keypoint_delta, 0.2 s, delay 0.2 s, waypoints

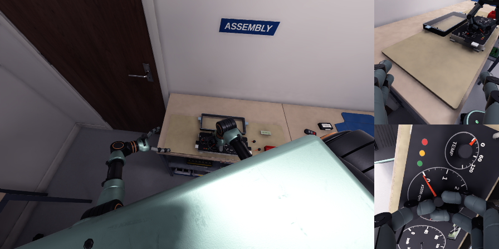R 172 789 321, -1 100 5, -22 -5 97, 0, tips 0 -10 129, 12 14 131, -12 -2 126. L -142 750 335, 79 42 44, 49 0 -87, 126, tips 0 75 145, 12 -74 147, -12 -74 147. Base. Head -20 60. Camera 828, 0 87 50, 100 0 0

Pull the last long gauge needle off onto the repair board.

R496495499499499502499499502t500516488i500481490m500494496 L500501501499499499499499499t500500500 B500500500 E500500
